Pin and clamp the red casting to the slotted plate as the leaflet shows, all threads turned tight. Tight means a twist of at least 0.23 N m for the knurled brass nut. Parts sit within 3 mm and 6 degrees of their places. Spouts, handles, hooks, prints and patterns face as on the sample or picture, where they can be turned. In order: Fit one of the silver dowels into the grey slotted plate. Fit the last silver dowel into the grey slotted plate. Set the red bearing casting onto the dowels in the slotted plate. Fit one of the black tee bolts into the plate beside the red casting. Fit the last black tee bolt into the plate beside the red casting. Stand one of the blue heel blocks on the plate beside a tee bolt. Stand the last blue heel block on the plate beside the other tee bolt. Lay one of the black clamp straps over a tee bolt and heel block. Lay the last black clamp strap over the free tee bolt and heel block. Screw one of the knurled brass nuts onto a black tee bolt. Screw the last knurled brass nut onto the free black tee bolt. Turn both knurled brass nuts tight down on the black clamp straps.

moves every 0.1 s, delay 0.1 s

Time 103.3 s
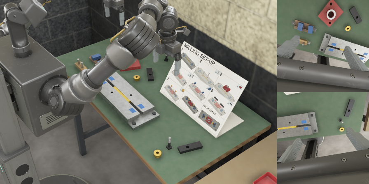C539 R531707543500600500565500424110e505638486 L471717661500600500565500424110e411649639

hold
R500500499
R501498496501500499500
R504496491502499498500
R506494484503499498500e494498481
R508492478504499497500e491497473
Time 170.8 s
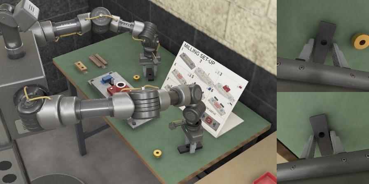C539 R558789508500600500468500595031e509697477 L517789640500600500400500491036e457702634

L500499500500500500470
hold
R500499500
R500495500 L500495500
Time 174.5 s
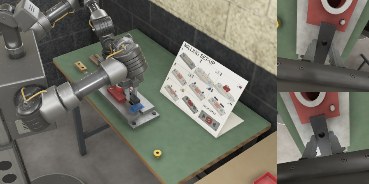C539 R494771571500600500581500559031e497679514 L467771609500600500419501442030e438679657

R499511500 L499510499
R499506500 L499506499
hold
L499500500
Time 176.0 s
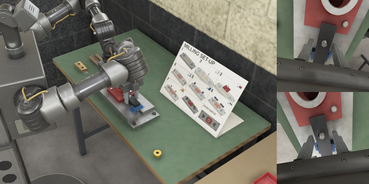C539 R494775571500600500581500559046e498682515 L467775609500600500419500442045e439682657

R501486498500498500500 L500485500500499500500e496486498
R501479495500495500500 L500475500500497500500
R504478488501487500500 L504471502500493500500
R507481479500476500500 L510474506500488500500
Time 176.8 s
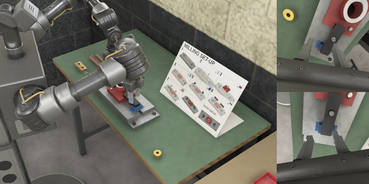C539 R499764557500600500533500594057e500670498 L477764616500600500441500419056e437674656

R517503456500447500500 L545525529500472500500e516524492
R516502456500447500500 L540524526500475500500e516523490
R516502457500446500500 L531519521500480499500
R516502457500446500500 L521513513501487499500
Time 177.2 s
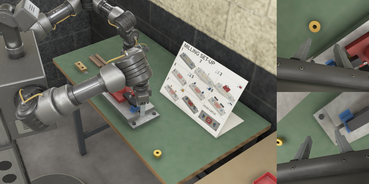C539 R507766538499600500458500591057e501666482 L494773627499600499475499403056e443684652

R516503456500446500500e502506459 L512507507501493499500
R516502456500446500500e503514455
R516503455500446500500e501515455 L502500501500499500500
R516503456500446499500e498512459
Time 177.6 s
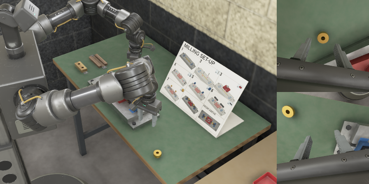C539 R514767520499600500407499536057e501670464 L499776630500600500485500401056e445686651

R515504458500446499500e497512462 L500500500
R514506460500446500500e497515465
R513510467500448500500e497512474
R510515476499454500500e499510486
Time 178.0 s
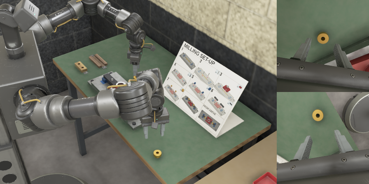C539 R521769503500600500408500461057e500675450 L499776630500600500485500401056e445686651

R506516486499464500500e501513489
R502514494500476500500e503515494
R500509498500486500500e502509497
R500504500
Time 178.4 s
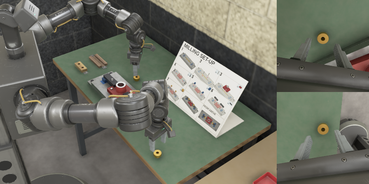C539 R523775498500600500435500424057e501680447 L499776630500600500485500401056e445686651

hold
hold
hold
R499504500 L500504500
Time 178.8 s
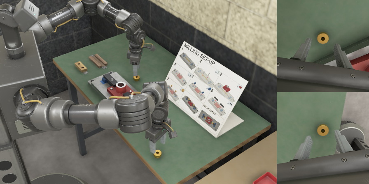C539 R523776498500600500437500422057e501680447 L499776630500600500485500401056e445686651

R499509500 L499509500
R499517500 L499517500
R500523500500500499500 L499523500
R500523500 L500523500
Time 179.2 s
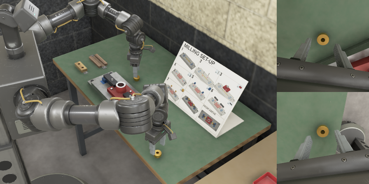C539 R523779498500600500437500423057e502683448 L499779630500600500485500401056e445688651

R500518500 L500519500
R499512500 L500512500500500499500
R499507500501500500460 L499507500500500499460
R500503500500500500460 L500502501500500500460
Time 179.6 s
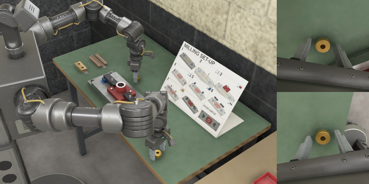C539 R523787498501600500437500423057e504688449 L499787630500600500485500401056e446694651

R500500500500500500460 L500500500500500500460
R500499500500500500460
R500499500500500500460
L500500500500500500460
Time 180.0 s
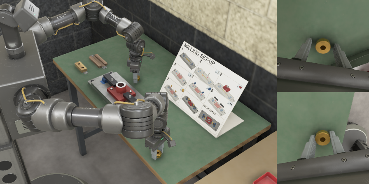C539 R523788498500600500437500423034e504688448 L499788630500600500485500401039e446694651

L500500500500500500466
hold
L499499500
R500496500 L499495500
R499490500 L498489499
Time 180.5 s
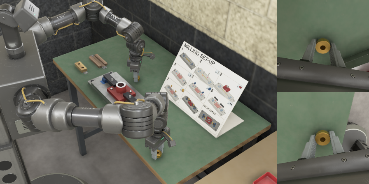C539 R523788498500600500437500422034e504688449 L499788630500600500485500401033e446694651

R499479501500499500500 L492480494e495484503
R498470502500498500500 L483472488e491478506
R496464509500495500500 L473465480500499500500e487474509
R492464519500491500500 L464462474e486472508
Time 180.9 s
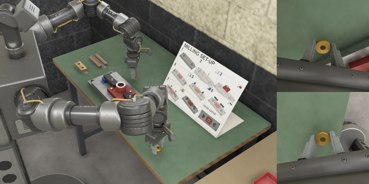C539 R522777499500600500439500420034e502681448 L493777625501600500485500401033e443686654

R487470534500488500500 L459460469500499500500e485463503
R483478545500486500500 L456462469500499501500e485462500
R479484553500485500500 L459465470500498501500e487469499
R478486557500484500500 L465470474e490477498
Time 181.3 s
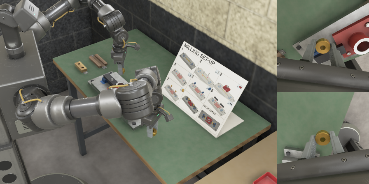C539 R516768514501600500454500411034e502675456 L478763614501600501487501401033e438675655

R478488558500484500500 L475479482e493484498
R478488559500484500500 L484487489e495490499
R478488558500485501500 L493496494e499497499
R478488558500485500500 L498502498e501501500
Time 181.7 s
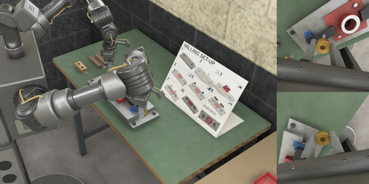C539 R507763538501600500475500403034e502670478 L469755607501600501488501401033e434667654

R478488558501485500500 L500503500e501502501
R478488557501484500500 Le500501501
R480489552501486500500 L499500499
R482491545500488500500
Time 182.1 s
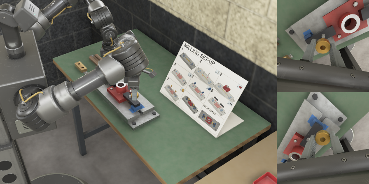C539 R496757564500600500499500400034e495666505 L469756607500600500488500401033e435668654

R487493532500491500500
R493496519500494500500
R497500508
R499503502
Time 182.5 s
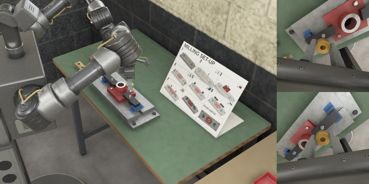C539 R492756574500600500508500400034e491665514 L469757607500600500488500401033e435668654

R500503499
hold
hold
hold
R500503500500498500500
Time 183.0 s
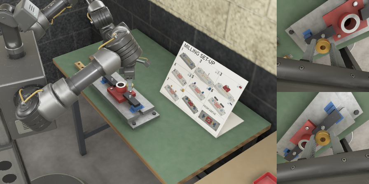C539 R492756573500600500508500400034e491666515 L469757607500600500488500401033e435668654

R500508500500496500500 L500500500500499500500
R500515500500492500500 L500504500500496500500
R499520499501489500500 L500510500500493500500
R499520500501490500500 L500519500500488500500
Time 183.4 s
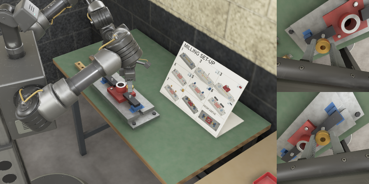C539 R492760573500600500514500401034e492668515 L469757607500600500490500401033e435668654

R500517499500493500500 L500524500500485500500
R500512500500496500500 L499522500500488500500
R500509500 L499516500500494500500
R499506500 L499510500
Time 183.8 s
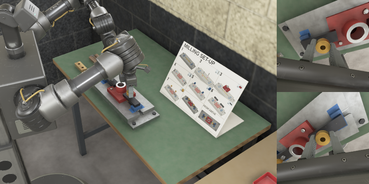C539 R492768573500600501525501403034e494673516 L469767607500600500508500400033e438676655

R500503500500504500500 L500505499500503500500
R500502500500523500500 L500502500500523500500e500497498
R500502500500545500500 L500502500500545500500
R500502500500557500500 L500502501500557500500
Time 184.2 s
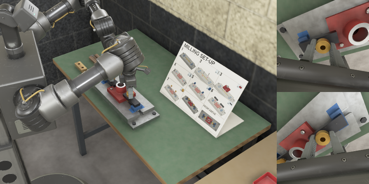C539 R492769573500600500504500400034e495675516 L468768606500600500488500401033e439676654

R500502500500559500500 L500502501500559500500e499495498
R500502500500559500500e504510499 L500502501500559500500
R500502500500560500500e501503500 L500502500500560500500
R500502500500560500500e501503500 L500502500500560500500
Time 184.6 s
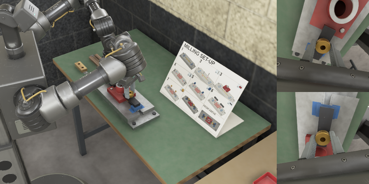C539 R492769573501600500437501422034e496678516 L469768607500600500425500434033e438674654

R500502500500560500500e499499501 L500502500500560500500
R500502500500560500500 L500502500500560500500
R500502500500559500500e500500500 L500502500500560500500
R500502500500559501500e501501499 L500502501500560500500
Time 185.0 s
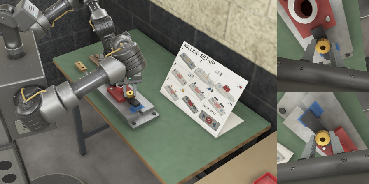C539 R492769573501600500400501496034e496678516 L469769606500600500401500512033e438672653

R500502500500560500500e499498501 L500502501500560500500
R500502500500560500500e501502499 L500502501500559500500
R500502500500561500500e500501500 L500502500500560500500
R500502500500559500500e501503500 L500501500500559500500
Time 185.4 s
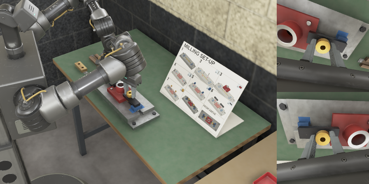C539 R492769573500600500439500579034e496678516 L469769607500600500452500588033e438670651

R500502500500560500500e500500500 L500501500500560500500
R499502500500560500500e500500500 L500501500500560500500
R499502500500560500500e501502499 L500501500500560500500
R499502500500560500500e501501499 L500501500500559500500
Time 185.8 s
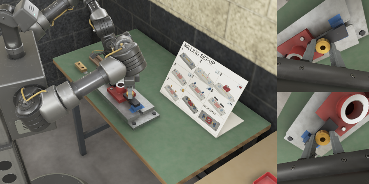C539 R492769573500600500519500598034e496678516 L469769606500600500535500594033e438667650

R499502500500559501500e501502499 L500501500500559500500
R499502500500559501500e500500500 L500501500500559500500
R499502500500560501500 L500501500500559500500
R499502500500559500500e501501500 L500501500500558500500e500494494
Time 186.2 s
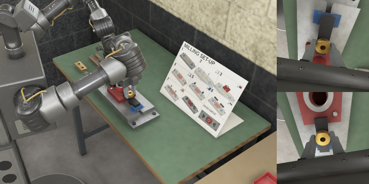C539 R492769573500600500586500551034e497679515 L469769606500600500593500536033e438665648

R499502500500559500500e500500500 L500501501500558500500
R499502500500560500500e500499500 L500501501500559500500
R499502500500560501500e501503500 L500501500500559500500
R499502501500559501500 L500501500500559500500
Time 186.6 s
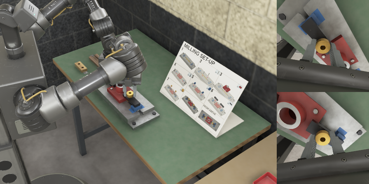C539 R492769573501600500598500480034e497679515 L469769607500600500593500464033e437663647

R499502501500556501500 L500501500500556500500
R499502500500536500500 L500501500500535500500
R499502500501515500500 L500501500500514500500
hold
